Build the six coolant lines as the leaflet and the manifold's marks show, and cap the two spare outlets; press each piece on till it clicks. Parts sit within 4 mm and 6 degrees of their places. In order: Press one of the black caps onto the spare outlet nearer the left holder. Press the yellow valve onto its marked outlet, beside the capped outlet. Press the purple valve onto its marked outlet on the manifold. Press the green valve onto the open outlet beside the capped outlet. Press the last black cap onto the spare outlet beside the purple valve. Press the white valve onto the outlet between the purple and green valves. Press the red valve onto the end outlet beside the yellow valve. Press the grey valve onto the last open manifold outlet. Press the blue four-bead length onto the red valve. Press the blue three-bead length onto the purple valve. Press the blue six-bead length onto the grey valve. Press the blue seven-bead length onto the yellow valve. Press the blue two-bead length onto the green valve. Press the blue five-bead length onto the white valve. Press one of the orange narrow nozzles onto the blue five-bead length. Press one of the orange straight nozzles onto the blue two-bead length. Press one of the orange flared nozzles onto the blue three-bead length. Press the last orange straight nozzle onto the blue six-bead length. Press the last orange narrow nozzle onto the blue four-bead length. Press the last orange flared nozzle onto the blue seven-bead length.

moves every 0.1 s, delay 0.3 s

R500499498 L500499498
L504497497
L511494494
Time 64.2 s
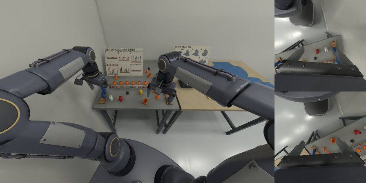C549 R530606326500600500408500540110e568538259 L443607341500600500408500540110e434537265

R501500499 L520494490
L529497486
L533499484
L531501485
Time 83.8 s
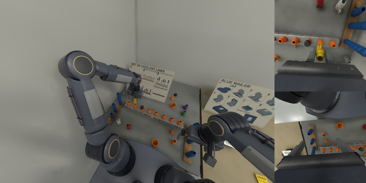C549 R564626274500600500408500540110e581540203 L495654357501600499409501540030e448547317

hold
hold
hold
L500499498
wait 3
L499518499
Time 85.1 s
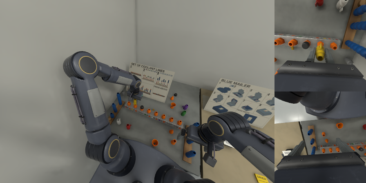C549 R564626274500600500408500540110e580540203 L495663357500600499409501540030e451551323

L500509499
L500512499
L500513499
hold
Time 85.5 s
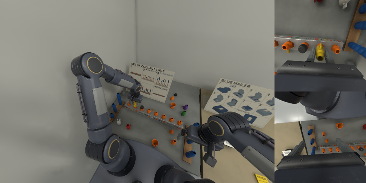C549 R564626275500600500408500540110e581540203 L495667357499600500409499541030e453552325

L500512498499500499500
hold
L500510498
L500507498499500500500
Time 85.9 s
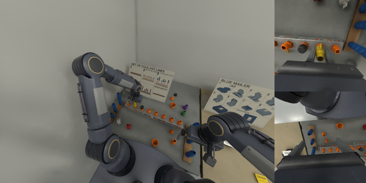C549 R564626275500600500408500540110e581540204 L495668358499600501409499541030e453552325

L499504498500500500500e498503503
L499501498
L500499498
L500497499
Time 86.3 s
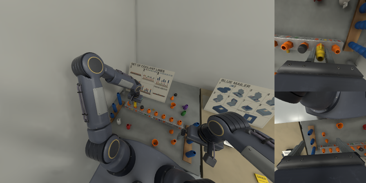C549 R564626274500600500408500540110e581540203 L495668357500600501409499540030e452552325

hold
L500496499
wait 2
L500499499
L500501498500500500515
hold
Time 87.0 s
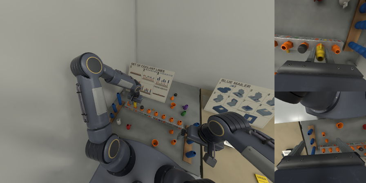C549 R564626274500600500408500540110e581540202 L495668357500600501409499541030e452552324

hold
hold
hold
L499501499
hold
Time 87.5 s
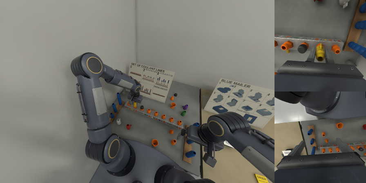C549 R564626274500600500408500540110e581540203 L495668357500600501409499541035e452552325

hold
hold
R505499508500503500460 L500489499
R511499519500506500460 L499477497
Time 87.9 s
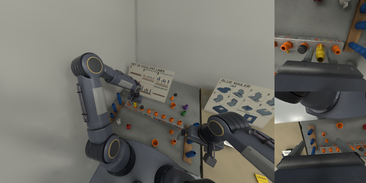C549 R564626274500600500408500540110e580540203 L495668357500600501409499541045e452553325

R517503531500510500460 L496465491500500499500
R521509540501513500500 L492460482
R523514544501515500500 L485467472
R525516546501515499461 L481478462
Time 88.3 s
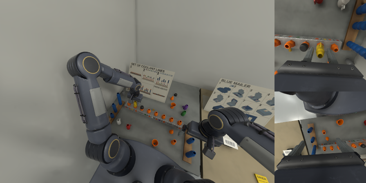C549 R568626282500600499412500548109e580538211 L494660355500600501409500541045e449548319

R524516544501515499500 L480491460
R524516545501515499500 L481499462
R524517545501515500500 L485503470
R524517545501514500500 L490504479
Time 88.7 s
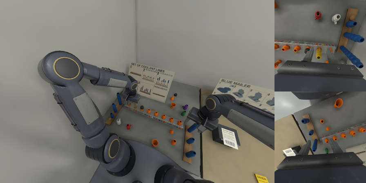C549 R579633301500600499425500566055e582536233 L487650341501600501409500541045e442541302

R524517545501515500500 L495503489499500501500
R524517544501515499500
R523517544501514499500 L500500498
R523518544501514500500
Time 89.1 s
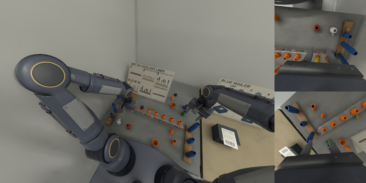C549 R589640321499600499441500581056e585541254 L483651332500600501409500541045e439539295

R523521543501515500500
R522523542501514500500
R521527540501513499500
R520530536501512499500
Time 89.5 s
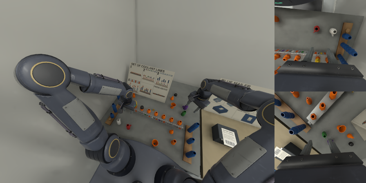C549 R599649339500600500459500591056e587551272 L483651332500600500409499541045e439539295

R515532528501509500500
R510530519501506500500
R505523510501504500500
R502515504
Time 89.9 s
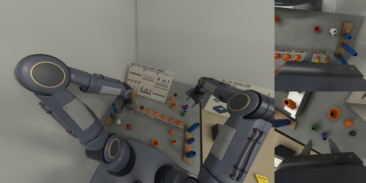C549 R607661355500600499475501597056e589566288 L483651332500600500409500541045e439539295

R500507500
hold
hold
hold
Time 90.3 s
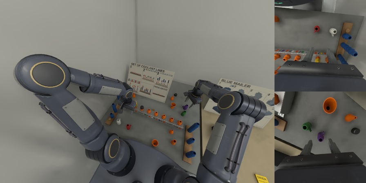C549 R609669358500600500479500598056e589572292 L483651332500600500409500541045e439539295

hold
R500512500
R500524501
R500531500
R500529499500500499460
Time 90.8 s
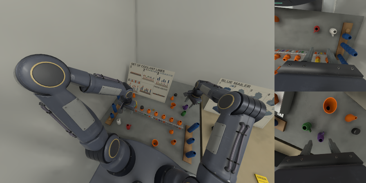C549 R609669358500600500479500598056e590572292 L483651332500600500409500541045e439539295

R500521498500500499460
R499511499500500500460
R500503499
R500500499500500500460
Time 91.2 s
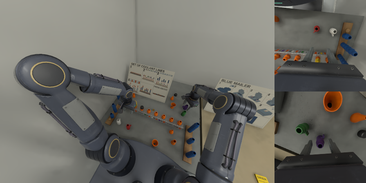C549 R609682358500600500479500598056e590579296 L483651332500600500409500541045e439539295

R500499499500500500466
hold
hold
hold
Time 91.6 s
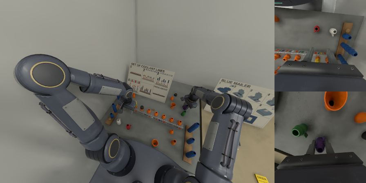C549 R609684358500600500479500598030e590580296 L483651332500600500409500541045e439539295

hold
R499488499
R498474499501499500500
R495459497501496500500
R492450495500493500500
R486449492499489500500
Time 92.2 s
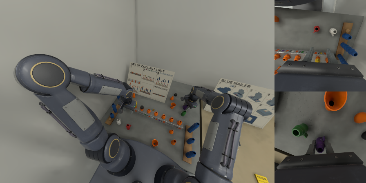C549 R608681358500600500479500598030e590577295 L483651332500600500409500541045e439539295

R479452490499484500500
R472461486500479500500
R467470484500475500500
R464480482499472500500
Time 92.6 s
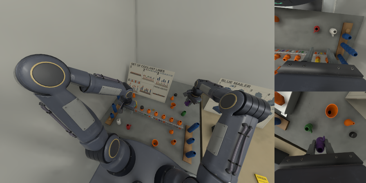C549 R604661356500600500466500594030e587564287 L483651332500600500409500541045e439539295

R461488481499469500500
R461496481500469500500
R461500481500469501500
R460502481499469501500
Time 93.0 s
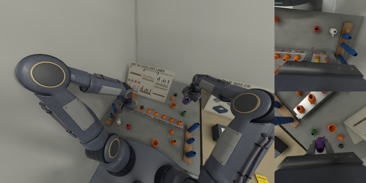C549 R590650349501600500433500574030e583554279 L483651332500600500409500541045e439539295

R460503481500469500500
R460503480500469500500
R461503481500470500500e498497496
R465504483500472500500
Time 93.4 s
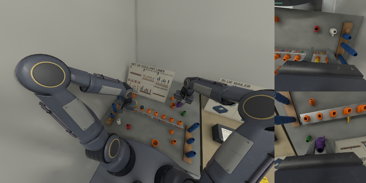C549 R573650342500600500407500536030e581550275 L483651332500600500409500541045e439539295

R470505485500476500500
R478505489500483501500
R485505492500489501500
R493503495500495500500
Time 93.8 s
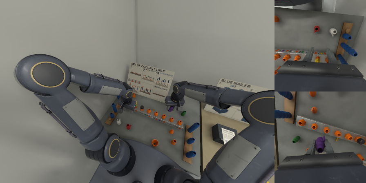C549 R557652334501600500400501494030e579548274 L483651332500600500409500541045e439539295

hold
R500500499500500500500
hold
hold
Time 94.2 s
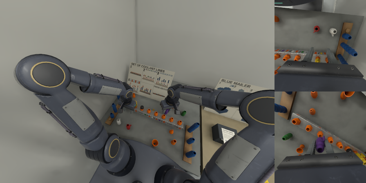C549 R552654332500600500402500480030e579549274 L483651332500600500409500541045e439539295

hold
R501518498500501500500
R501534498
R501533498500501500500
R501519499
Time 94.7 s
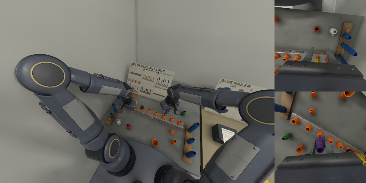C549 R552656332500600500402500481030e579550276 L483651332500600500409500541045e439539295

R500512499
R500510499 L500499499
R500510499
R500512499
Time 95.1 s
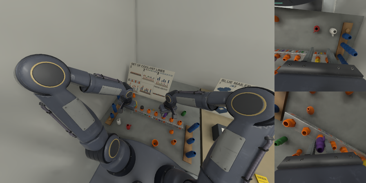C549 R552667332500600500402500481030e578554281 L483651332500600500409500541045e439539295

R500513499
hold
hold
hold
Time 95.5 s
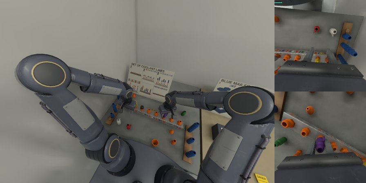C549 R552668332500600500402500482030e578554283 L483651332500600500409500541045e440539296

R500507499
R500503499
R500501499
R500498499
R500497499
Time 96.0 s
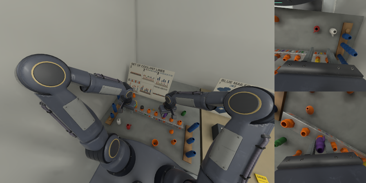C549 R552668332500600500402500482030e578554282 L483651332500600500409500541045e440539296

R500496499
hold
hold
R500498499
